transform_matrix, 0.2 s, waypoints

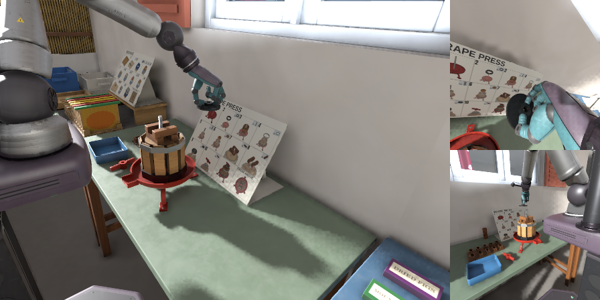R 532 13 305, 0 -1 -100, 88 -47 0, 12, tips 18 28 107, 18 65 109, 6 45 63, -10 43 56, -22 42 51. Base. Camera 64 -661 569, 56 69 -46, 79 -61 5
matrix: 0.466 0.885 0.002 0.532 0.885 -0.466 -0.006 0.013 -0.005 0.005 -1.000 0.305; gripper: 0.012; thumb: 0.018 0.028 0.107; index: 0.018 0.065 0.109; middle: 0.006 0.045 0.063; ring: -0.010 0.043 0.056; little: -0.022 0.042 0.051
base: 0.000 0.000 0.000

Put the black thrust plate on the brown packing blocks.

matrix: 0.466 0.885 0.001 0.531 0.885 -0.466 -0.006 0.022 -0.005 0.003 -1.000 0.311; gripper: 0.000; thumb: 0.019 0.040 0.101; index: 0.020 0.051 0.101
